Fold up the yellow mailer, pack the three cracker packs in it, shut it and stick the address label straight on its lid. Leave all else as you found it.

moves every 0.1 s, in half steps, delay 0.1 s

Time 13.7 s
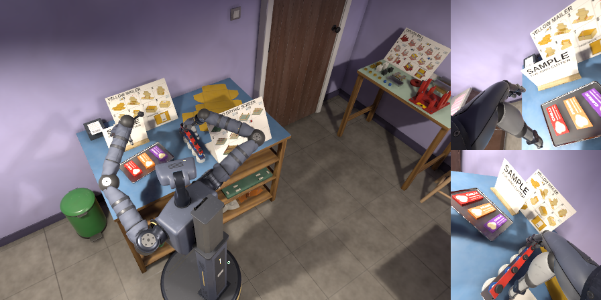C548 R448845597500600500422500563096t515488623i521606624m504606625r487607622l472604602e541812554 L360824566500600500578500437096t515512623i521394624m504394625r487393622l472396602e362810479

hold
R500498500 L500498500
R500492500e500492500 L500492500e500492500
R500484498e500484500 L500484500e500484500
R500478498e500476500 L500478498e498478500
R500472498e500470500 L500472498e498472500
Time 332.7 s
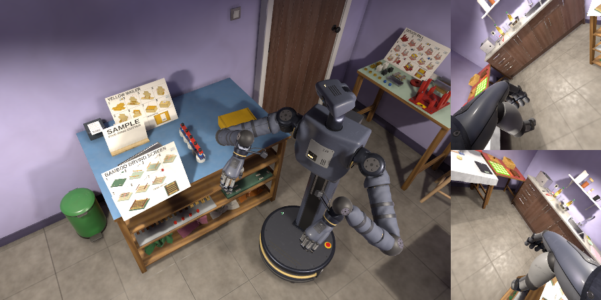C548 R512798467499600500449499414080t515499625i521595626m504594625r487595622l472595607e498801545 L589813407500600500583500556035t515479624i521428625m504428625r488428622l472425609e672813405

B493499538
B494499534
L498500500 B495499529
B496499524
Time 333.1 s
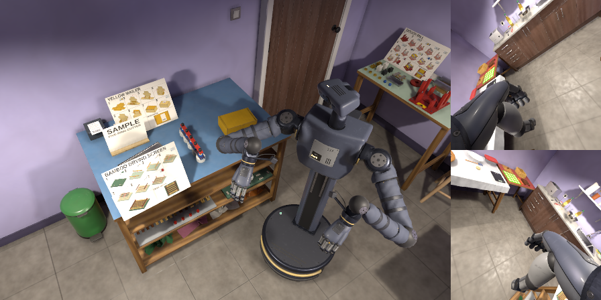C548 R523798455499600500460499408080t515499625i521595626m504594625r487595622l472595607e499801529 L607813405500600500575500566035t515479624i521428625m504428625r488428622l472425609e691813415

B496499519
R498500502 B497499514
R498500502 B499499508
L498500500
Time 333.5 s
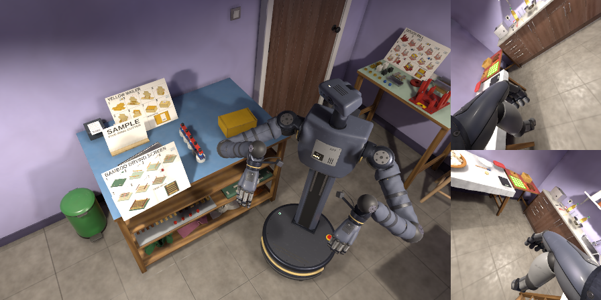C548 R528798451499600500465499406080t515499625i521595626m504594625r487595622l472595607e500801525 L614813405500600500572500570035t515479624i521428625m504428625r488428622l472425609e696813418

B503499501
B509499499
B516499498
B523499499
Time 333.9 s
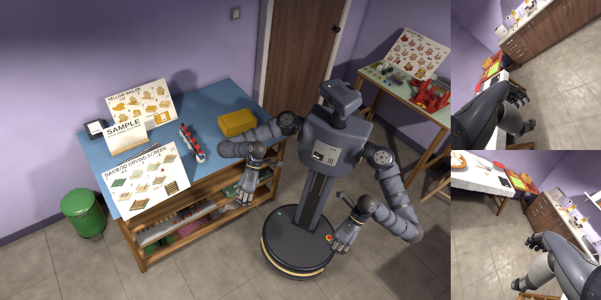C548 R525798451499600499464499407080t515499625i521595626m504594625r487595622l472595607e498802524 L611813404500600500572500569035t515479624i521428625m504428625r488428622l472425609e692813414

B529499499
B535499499
B541500498
B546500497
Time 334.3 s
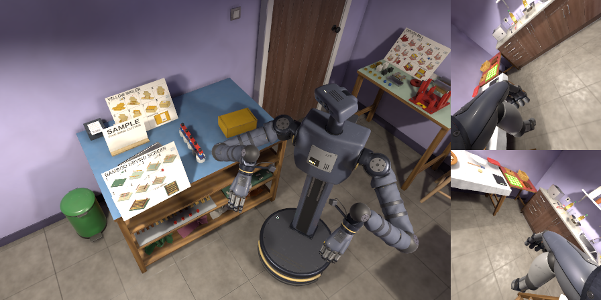C548 R515798443499600499461499408080t515499625i521595626m504594625r487595622l472595607e490802515 L600813393500600500575500567035t515479624i521428625m504428625r488428622l472425609e680813400

B551500494
B555500492
B559500490
B563500488
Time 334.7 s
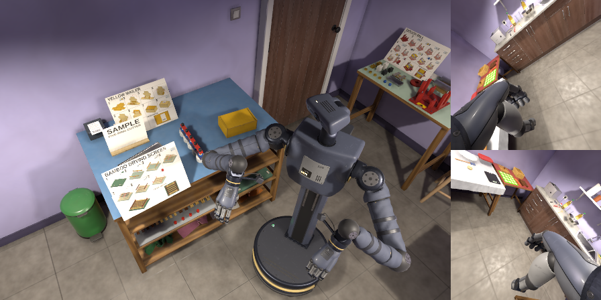C548 R502798430499600499458499409080t515499625i521595626m504594625r487595622l472595607e481802505 L585813377500600500577500564035t515479624i521428625m504428625r488428622l472425609e667813384

B567500487
B569501485
B570500483
B571500480
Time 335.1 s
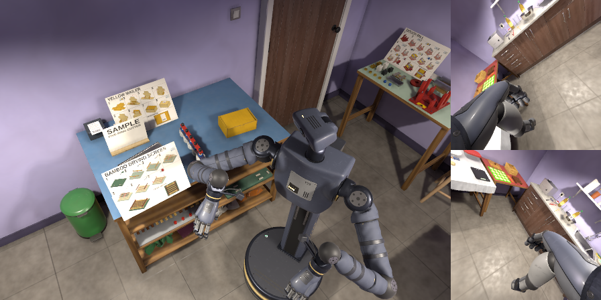C548 R479798409499600500453499412080t515499625i521595626m504594625r487595622l472595607e459802484 L559813352500600500580500560035t515479624i521428625m504428625r488428622l472425609e638813351

B572500480
B573500480
R498500502 B572500479
L498500500 B570500479
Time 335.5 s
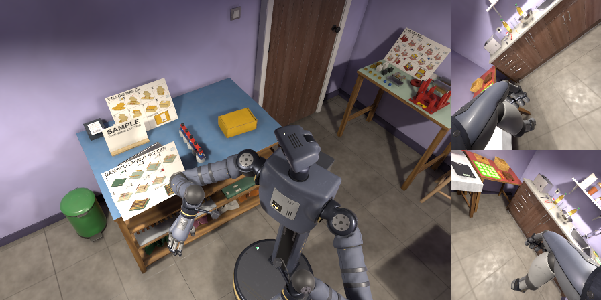C548 R455798392499600500448499415080t515499625i521595626m504594625r487595622l472595607e440801467 L531813330500600500583500555035t515479624i521428625m504428625r488428622l472425609e610813325

B568500479
B566500479
B564500480
B560499481
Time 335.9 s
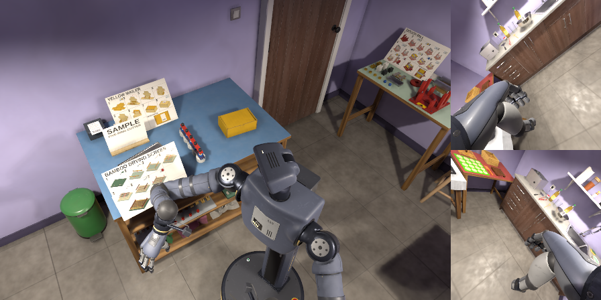C548 R431798377499600500443499418080t515499625i521595626m504594625r487595622l472595607e421802454 L504813311500600500586500550035t515479624i521428625m504428625r488428622l472425609e583813301

B555499482
R502498502 L502498502 B551500485
B546500488
R504498501 B541500487
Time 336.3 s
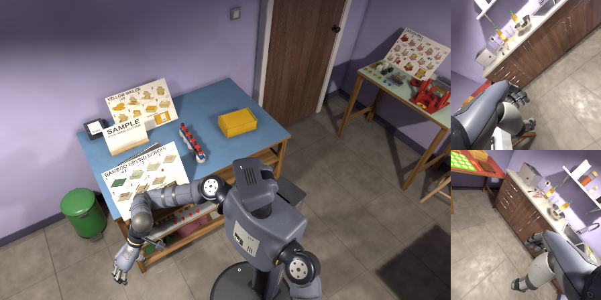C548 R413798368500600500440500420080t515499625i521595626m504594625r487595622l472595607e409801446 L483814299500600500589500546035t515479624i521428625m504428625r488428622l472425609e566813288

B535500489
B529500491
B522500493
B516500495
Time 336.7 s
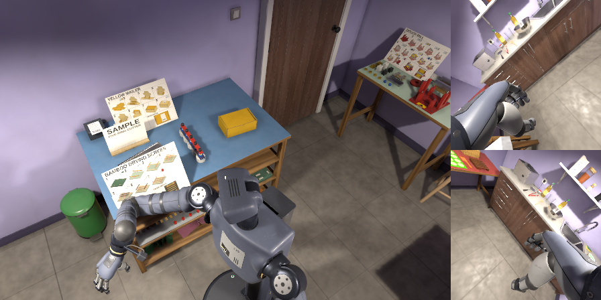C548 R399799360500600500437500422080t515499625i521595626m504594625r487595622l472595607e397801439 L467814289500600500590500543035t515479624i521428625m504428625r488428622l472425609e548813275

R505498503500500500500 B509500498
B504500499
B503500499
B506500496
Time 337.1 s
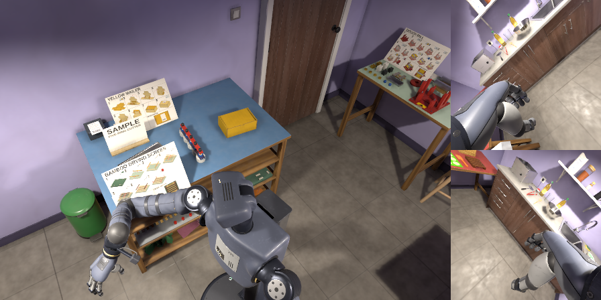C548 R396798359500600500436500423080t515499625i521595626m504594625r487595622l472595607e395802438 L463813288500600500591500543035t515479624i521428625m504428625r488428622l472425609e544813273

B510500491
B515500487
B520500483
B524500479
